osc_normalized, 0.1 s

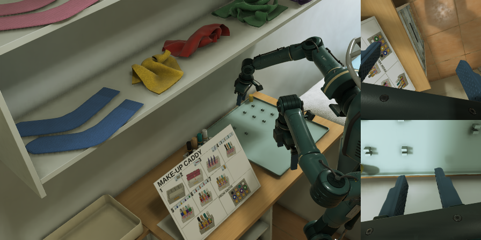R 315 -697 100, 16 -14 -98, 68 74 0, 40. L 351 -32 330, 0 0 -100, 0 100 0, 110. Base. Camera 799 1001 1362, -8 -79 -61, -98 19 -12

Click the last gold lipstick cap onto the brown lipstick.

[-0.095, -0.110, -0.012, -0.003, 0.006, -0.066, 0.27, 0.000, 0.000, 0.000, 0.000, 0.000, 0.000, -1.00, 0.000, 0.000, 0.000]
